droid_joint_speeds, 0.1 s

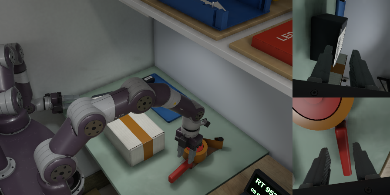R joints 12 47 27 60 -3 54 164, 517 -295 80, -14 -1 -99, 10 -99 0, 40. L joints 58 38 64 86 -81 -82 -98, 391 305 92, 90 -40 -17, 16 -7 99, 32. Torso joints 781. Base. Camera -114 -816 1027, 51 60 -62, 74 -67 -4

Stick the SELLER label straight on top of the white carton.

[-0.16, -0.58, 0.15, 0.46, -0.08, -0.18, -1.36, 0.66, -0.27, 0.06, -0.01, -0.07, 0.26, -0.03, 0.03, 0.66, 0.000, 0.000, 0.000, 0.00]
